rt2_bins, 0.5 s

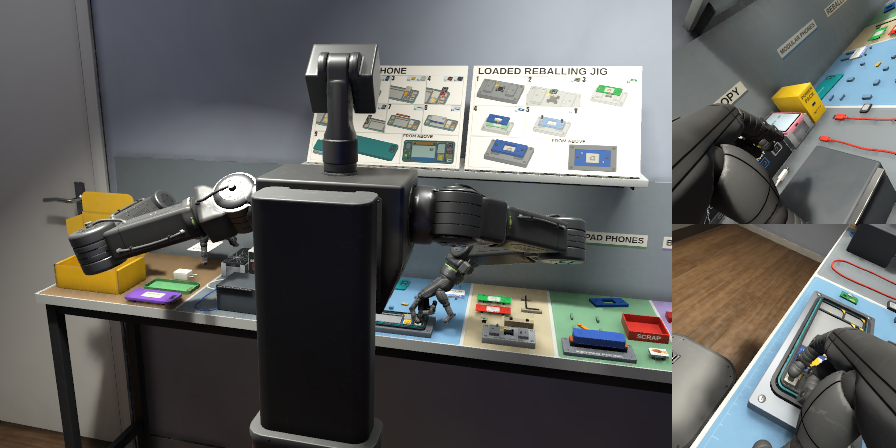R 394 -141 32, -37 -12 -92, -4 99 -11, 39, tips 13 4 96, 13 74 97, 5 37 62, -8 34 55, -18 33 50. L 386 421 171, 15 -30 -94, -81 51 -29, 81, tips 13 10 103, 18 -89 104, 3 -89 105, -11 -90 102, -24 -88 86. Base. Camera -1007 -287 667, 93 26 -26, 27 -96 0

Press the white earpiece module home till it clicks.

0 127 128 121 128 128 128 130 128 128 128 128 129 129 128 128 128 128 128 128 128 128 128 128 128 128 128 128 128 0 128 128 128 128 128 128 128 128 128 128 128 128 128 128 128 128 128 128
